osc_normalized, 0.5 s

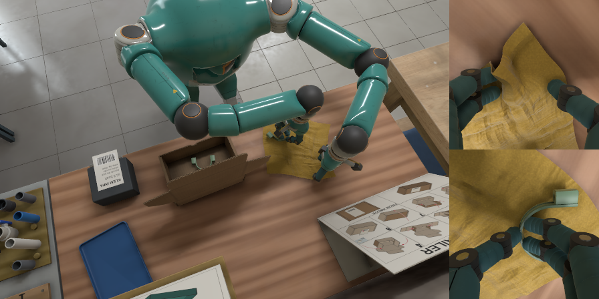R 441 148 817, -1 -2 -100, -94 -35 2, 0, tips 0 -10 146, 12 8 146, -12 5 145. L 574 215 796, -1 0 -100, 63 -77 0, 48, tips 0 33 145, 12 -31 146, -12 -33 146. Base. Camera 715 -180 1646, -33 13 -93, 33 94 1

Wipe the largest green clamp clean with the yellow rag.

[0.010, -0.002, -0.102, 0.071, 0.023, -0.003, 1.00, 0.000, 0.000, 0.000, 0.000, 0.000, 0.000, 0.000, 0.000, 0.000, 0.000, 0.000, 0.000, 0.000, 0.000, 0.000, 0.21, 0.000, 0.000, 0.000, 0.000, 0.000, 0.000, 0.000, 0.000, 0.000, 0.000, 0.000, 0.000]
